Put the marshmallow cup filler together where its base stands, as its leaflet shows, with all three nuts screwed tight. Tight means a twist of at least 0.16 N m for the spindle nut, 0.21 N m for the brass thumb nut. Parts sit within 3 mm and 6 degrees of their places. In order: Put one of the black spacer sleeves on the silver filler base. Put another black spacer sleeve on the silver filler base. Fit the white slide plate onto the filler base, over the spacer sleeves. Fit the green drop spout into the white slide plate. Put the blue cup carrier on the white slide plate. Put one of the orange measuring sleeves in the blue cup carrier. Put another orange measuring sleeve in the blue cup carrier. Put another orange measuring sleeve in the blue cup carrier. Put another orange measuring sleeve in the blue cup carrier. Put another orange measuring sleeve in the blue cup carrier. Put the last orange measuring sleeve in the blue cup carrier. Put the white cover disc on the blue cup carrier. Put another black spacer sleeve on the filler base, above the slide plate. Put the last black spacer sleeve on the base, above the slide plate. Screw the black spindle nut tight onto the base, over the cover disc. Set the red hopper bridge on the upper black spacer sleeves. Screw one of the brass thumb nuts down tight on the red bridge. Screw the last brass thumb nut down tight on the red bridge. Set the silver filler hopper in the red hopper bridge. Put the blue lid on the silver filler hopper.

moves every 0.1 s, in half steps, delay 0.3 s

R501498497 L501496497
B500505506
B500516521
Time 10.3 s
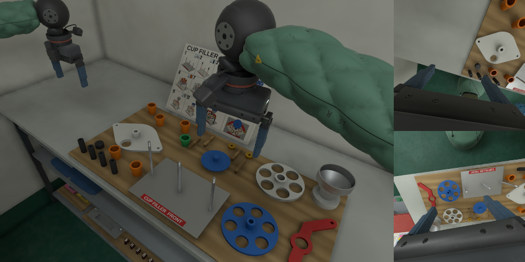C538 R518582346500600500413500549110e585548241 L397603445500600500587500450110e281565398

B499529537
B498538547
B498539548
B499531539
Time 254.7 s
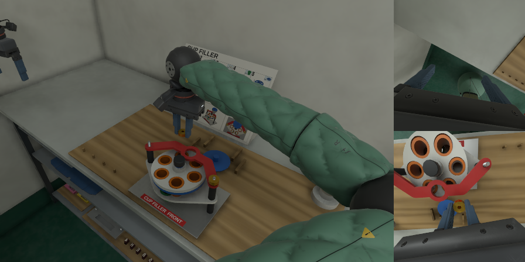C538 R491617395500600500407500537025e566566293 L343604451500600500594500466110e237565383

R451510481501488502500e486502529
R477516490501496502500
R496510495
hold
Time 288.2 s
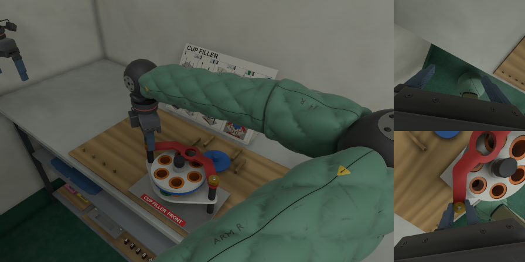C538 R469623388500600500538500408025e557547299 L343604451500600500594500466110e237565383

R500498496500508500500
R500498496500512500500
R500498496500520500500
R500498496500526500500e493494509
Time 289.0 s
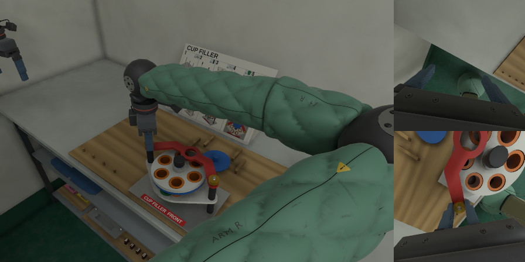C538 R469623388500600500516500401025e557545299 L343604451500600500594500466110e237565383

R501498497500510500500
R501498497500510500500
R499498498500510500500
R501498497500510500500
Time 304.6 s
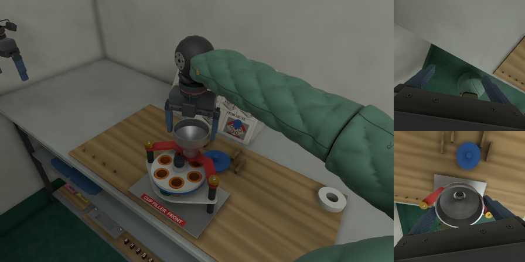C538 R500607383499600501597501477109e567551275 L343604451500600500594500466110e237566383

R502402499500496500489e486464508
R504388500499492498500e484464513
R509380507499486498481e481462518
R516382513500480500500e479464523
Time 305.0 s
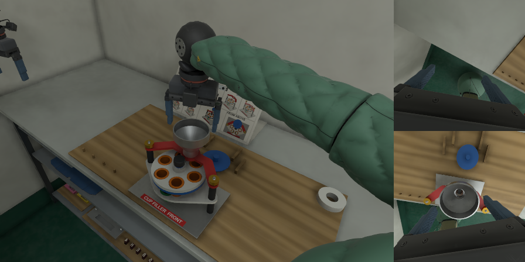C538 R500597383499600501597501478109e566547274 L343604451500600500594500466110e237565383

R523404521500480500496e480470525
R528440528500484500500
R536480535499486498494
R540526540499486498500
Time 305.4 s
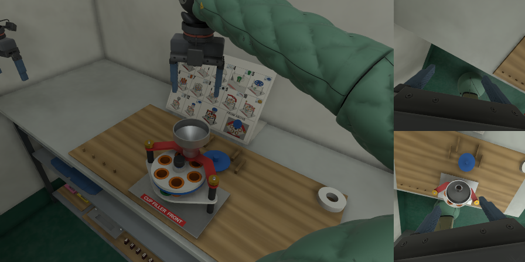C538 R502572385499600500599501488090e563539275 L343604451500600500594500466110e237565383

R540564542500482500491
R539590538500478500500e508540531
R535604534502476499492e509544529
R526606528502476499500e508546527
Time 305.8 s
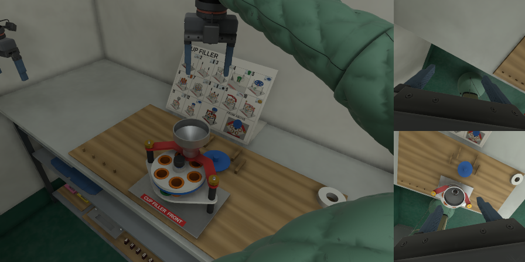C538 R509567393500600500600500500080e561538280 L343604451500600500594500466110e237565383

R522610523502478499492e508548527
R521614522500476500500e508550527
R518612519500476500492e507550527
R517618515502476499500e506552526
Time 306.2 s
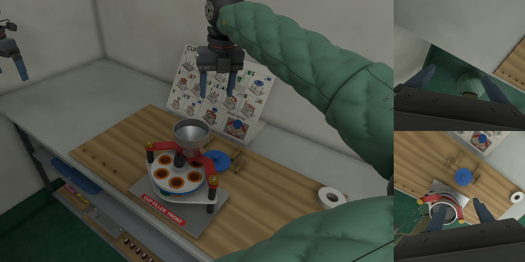C538 R516589401500600500599500517063e564547284 L343604451500600500594500466110e237565383

R513616510502478499491e505550524
R510616509500482500500e504552526
R507606506501486502496e500544528
R505600502503492501500
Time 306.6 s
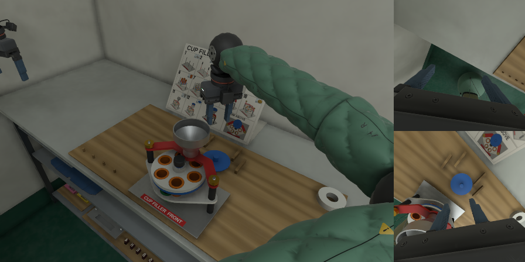C538 R520615406500600499594500534047e566557287 L343604451500600500594500466110e237565383

R503582501502496499500
R502552499
R499524498
R499508498
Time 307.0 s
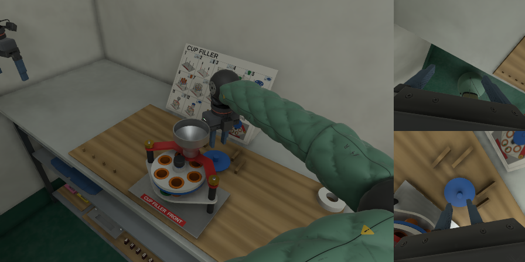C538 R522637407500600499590501544034e567566290 L343604451500600500594500466110e237565383

hold
hold
R500506496
R500516496
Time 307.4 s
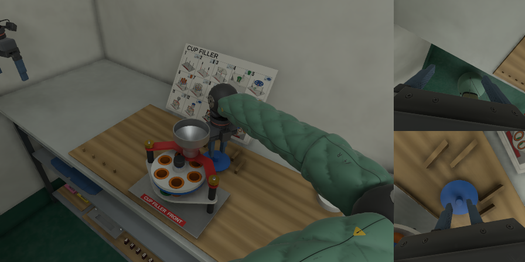C538 R522648408500600500589500545034e567570291 L343604451500600500594500466110e237565383

R499524496
R499524498
R501520497
R501512497
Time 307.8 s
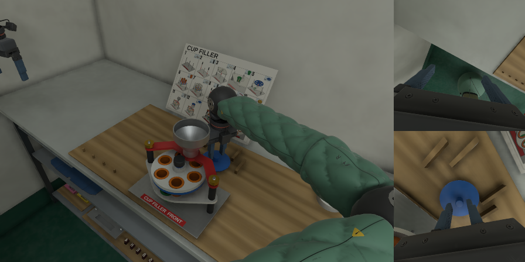C538 R522650407500600500589500545034e567571291 L343604451500600500594500466110e237565383

R499504498
hold
hold
R501498497500500500481
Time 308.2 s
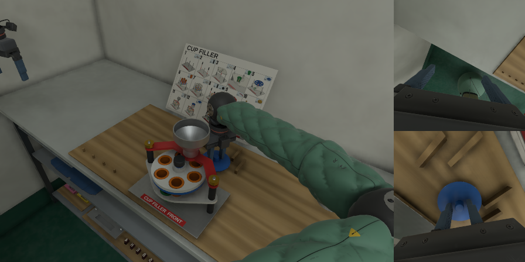C538 R522654407500600500589500545034e567573291 L343604451500600500594500466110e237565383

hold
hold
hold
hold
R499498498501500502494
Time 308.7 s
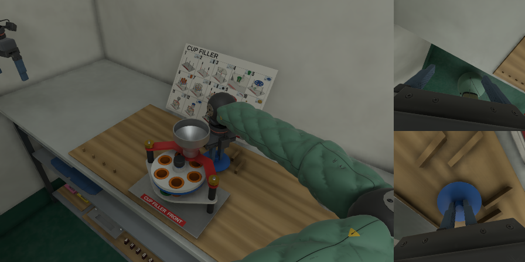C538 R522655407500600500589500545019e567573292 L343604451500600500594500466110e237565383

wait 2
R501484497e494494513
R501468497e495486509
R499438498
R497412497
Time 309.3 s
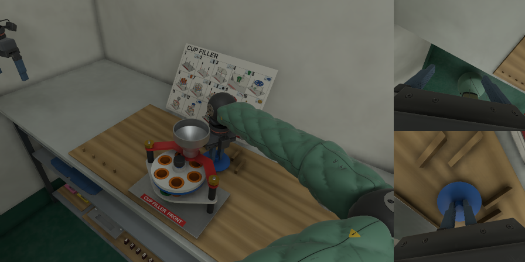C538 R522655407500600500589500545019e567573291 L343604451500600500594500466110e237565383

R495390493
R494378491e491456499
R491374488e489452500
R488376485e488456503
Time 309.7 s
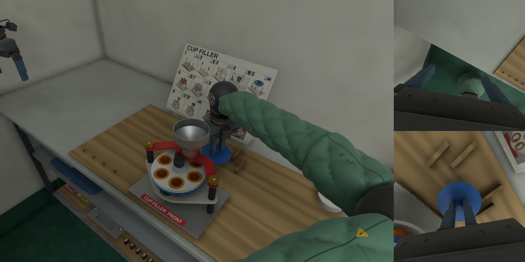C538 R522643407500600500589500545019e567568290 L343604451500600500594500466110e237565383

R486378482e488460503
R483378479e489462500
R478380472e487460501
R471384466e487458499
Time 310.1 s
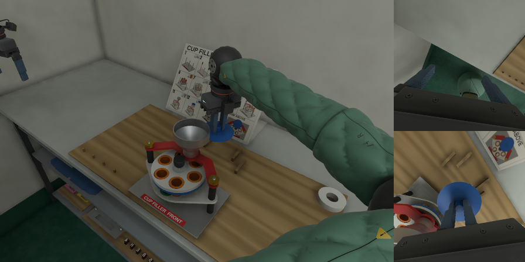C538 R520617405500600500589500545019e566558286 L343604451500600500594500466110e237565383

R464390458e488460496
R457404452e491466493
R455438447e494478491
R454474445e500492489
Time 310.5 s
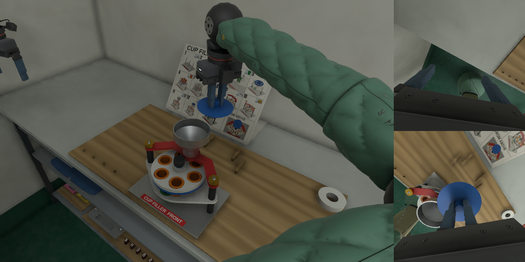C538 R515591400500600500589500545019e564549283 L343604451500600500594500466110e237565383

R459520450e505508491
R466558458e509522494
R478578472e511532500
R490576485500502500500e509532507
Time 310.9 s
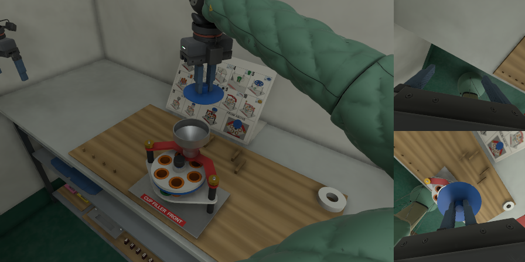C538 R505577389500600500589500545019e564543278 L343604451500600500594500466110e237565383

R494558491e506524510
R498534494e504516509
R500512496e501508508
hold
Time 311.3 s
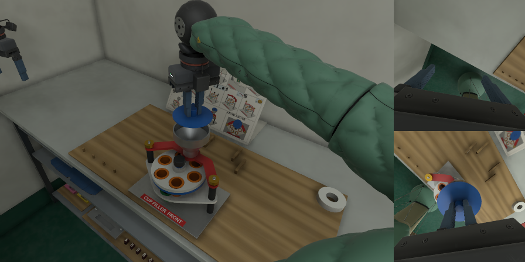C538 R500592383500600500590500545019e566549276 L343604451500600500594500466110e237565383

hold
hold
hold
hold
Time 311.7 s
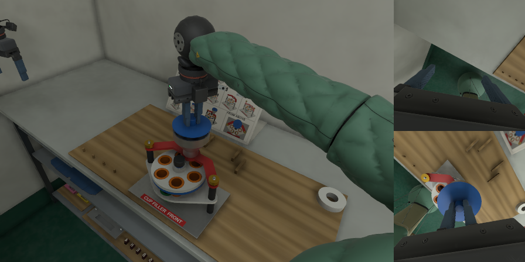C538 R500597382500600500590500544019e567550275 L343604451500600500594500466110e237565383

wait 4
R499502498
R499506498
R501508497
R501508497
R501508497
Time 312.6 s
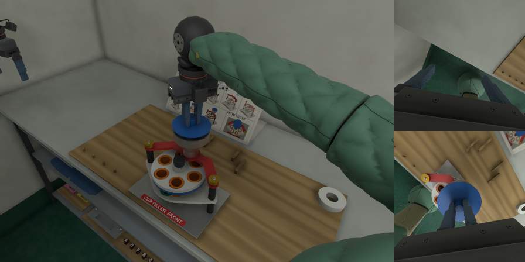C538 R500598383500600500590500544019e567550275 L343604451500600500594500466110e237565383

R501506497
R499504498
hold
hold
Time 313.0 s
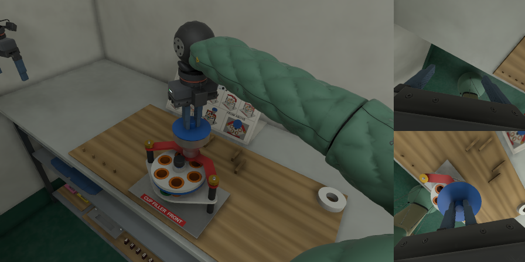C538 R500600383500600500590500544019e567551276 L343604451500600500594500466110e237565383

R501498497500500500510
hold
hold
R500496496
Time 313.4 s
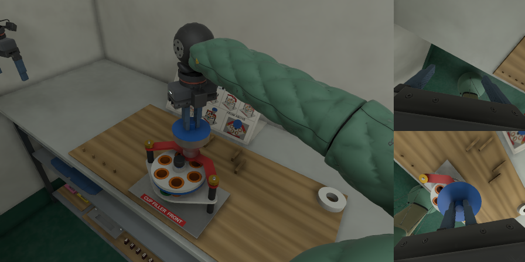C538 R500600383500600500590500544019e567552276 L343604451500600500594500466110e237565383

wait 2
R499496498
R499484498
R501468497500500500509
R504444494
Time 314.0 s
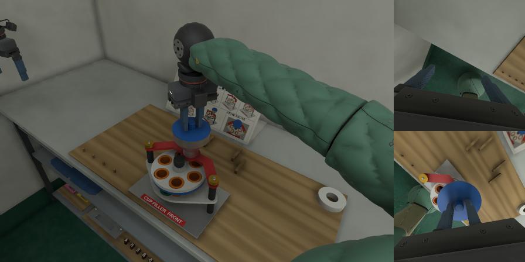C538 R500600382500600500590500544029e567552276 L343604451500600500594500466110e237565383

R506426489500500500521e491474499
R514426475e496478484
R522440459500500500515e503492471
R537462440e513510452
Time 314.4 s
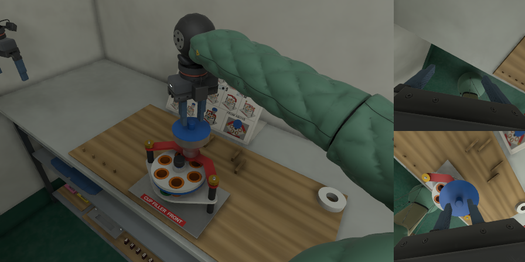C538 R500594382500600500590500544038e567550275 L343604451500600500594500466110e237565383

R548476425500500500515e519522434
R555486416
R554488414
R542492434
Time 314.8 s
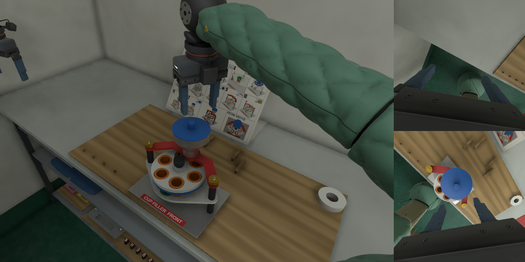C538 R505581374500600500590500544065e568548266 L343604451500600500594500466110e237566383

R526496457
R511496478
hold
hold
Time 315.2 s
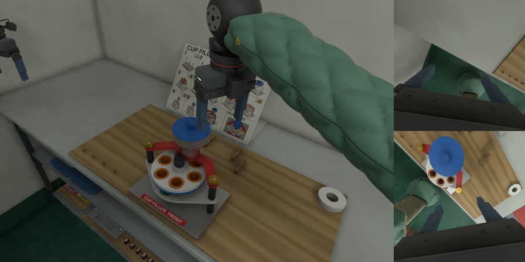C538 R515579359500600501590500544080e572556249 L343603450500600500594500466110e237565383

hold
hold
hold
hold
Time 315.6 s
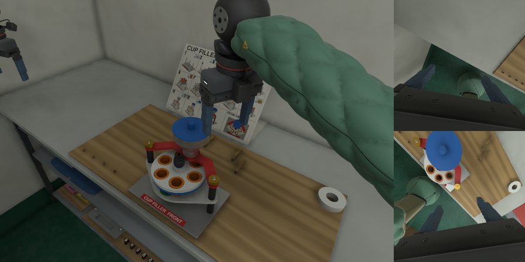C538 R517579355500600500590500544080e573557246 L343604451500600500594500466110e237565384

R497498499
hold
hold
hold
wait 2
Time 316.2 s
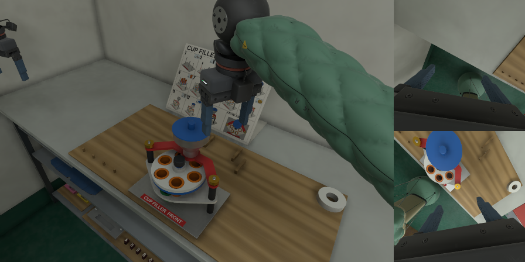C538 R517579355500600500590500544080e573557247 L343603451500600500594500466110e237565383

hold
hold
hold
hold
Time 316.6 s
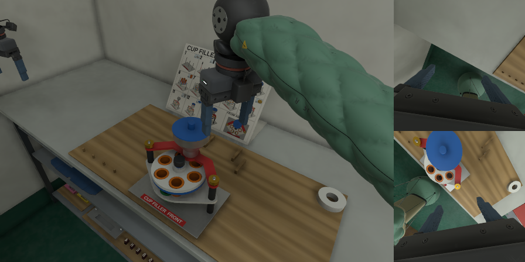C538 R517579355500600500590500544080e573557247 L343603451500600500594500466110e237565383

hold
hold
hold
hold
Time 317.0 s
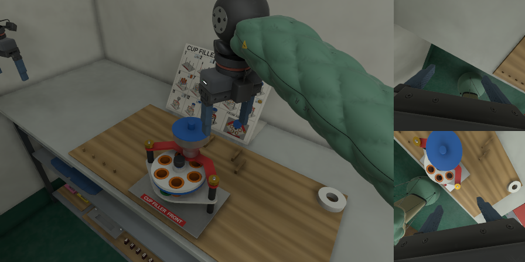C538 R517579355500600500590500544080e573557247 L343603451500600500594500466110e237565383

done
